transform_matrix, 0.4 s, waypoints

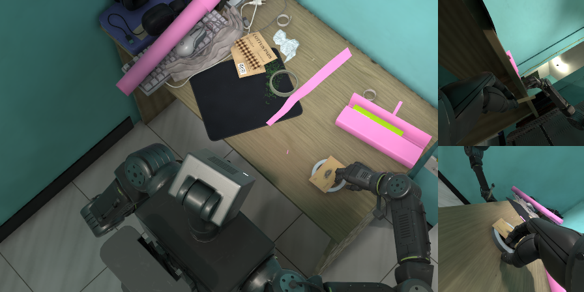R 470 -98 768, -5 27 -96, -16 95 27, 19, tips 13 24 104, 20 55 105, 5 55 106, -8 34 56, -18 33 50. L 279 131 713, 2 -97 26, -100 -2 1, 0, tips 13 -36 105, 14 -45 106, 6 -37 58, -8 -35 51, -18 -33 47. Camera -138 -296 2359, 25 31 -92, 71 -70 -4
right matrix: -0.986 -0.162 -0.049 0.470 -0.169 0.948 0.269 -0.098 0.003 0.274 -0.962 0.768; gripper: 0.019; thumb: 0.013 0.024 0.104; index: 0.020 0.055 0.105; middle: 0.005 0.055 0.106; ring: -0.008 0.034 0.056; little: -0.018 0.033 0.050
left matrix: 0.005 -1.000 0.022 0.279 0.261 -0.020 -0.965 0.131 0.965 0.011 0.261 0.713; gripper: 0.000; thumb: 0.013 -0.036 0.105; index: 0.014 -0.045 0.106; middle: 0.006 -0.037 0.058; ring: -0.008 -0.035 0.051; little: -0.018 -0.033 0.047

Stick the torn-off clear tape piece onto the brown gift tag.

right matrix: -0.986 -0.161 -0.047 0.470 -0.168 0.949 0.268 -0.097 0.002 0.273 -0.962 0.766; gripper: 0.010; thumb: 0.013 0.028 0.105; index: 0.020 0.050 0.105; middle: 0.005 0.049 0.106
left matrix: 0.006 -1.000 -0.001 0.280 0.226 0.002 -0.974 0.131 0.974 0.005 0.226 0.717; thumb: 0.014 -0.042 0.103; index: 0.015 -0.039 0.105
